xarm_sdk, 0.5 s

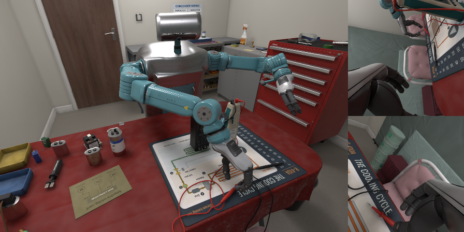R 775 -110 60, 0 0 -100, 96 28 0, 24, tips 15 27 124, 21 67 125, 4 66 125. L 670 264 154, 61 20 -76, -54 81 -22, 60, tips 15 -9 125, 21 -85 125, 4 -84 125. Base. Camera 1031 -409 494, -79 35 -51, 42 91 -3
right.set_servo_cartesian([775.3, -110.1, 60.0, 179.9, 0.2, 106.0])
right.set_gripper_position(211)
right.move_thumb(15.1, 27.4, 124.2)
right.move_index(20.8, 66.6, 125.1)
right.move_middle(4.1, 65.8, 125.5)
left.set_servo_cartesian([670.4, 264.3, 154.2, -163.8, 37.3, -136.5])
left.set_gripper_position(534)
left.move_thumb(15.1, -9.1, 124.8)
left.move_index(21.1, -84.6, 125.3)
left.move_middle(4.1, -84.1, 125.2)
base.move(0.0, 0.0, 0.0)

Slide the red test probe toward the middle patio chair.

right.set_servo_cartesian([764.9, -128.8, 113.8, 176.1, 1.3, 105.4])
right.set_gripper_position(468)
right.move_thumb(15.1, 10.4, 124.3)
right.move_index(20.8, 83.4, 125.1)
right.move_middle(4.1, 83.0, 125.5)
left.set_servo_cartesian([670.3, 264.3, 154.1, -163.8, 37.3, -136.6])
left.set_gripper_position(535)
left.move_index(21.1, -83.9, 125.4)
left.move_middle(4.1, -83.7, 125.2)
